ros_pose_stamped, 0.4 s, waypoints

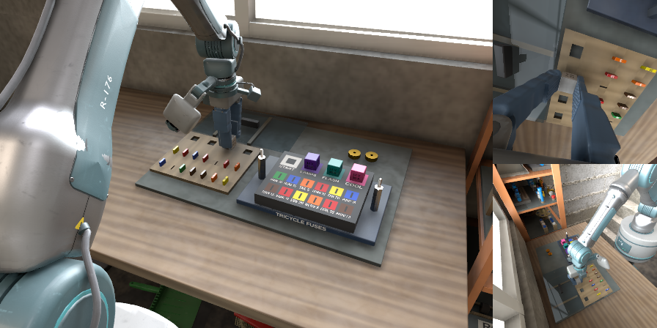R 639 152 42, 1 0 -100, -100 1 -1, 24. Base. Camera -29 -254 559, 71 37 -60, 44 -90 -4
pose: {position: {x: 0.6388, y: 0.1518, z: 0.0420}, orientation: {x: -0.704, y: 0.710, z: -0.002, w: 0.004}}
gripper: {position: 0.0242}
base: {forward: 0.0000, left: 0.0000, turn_left: 0.000}

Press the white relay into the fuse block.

pose: {position: {x: 0.6300, y: 0.1107, z: 0.0913}, orientation: {x: -0.704, y: 0.710, z: 0.002, w: 0.000}}
gripper: {position: 0.0000}
base: {forward: 0.0001, left: -0.0001, turn_left: 0.000}
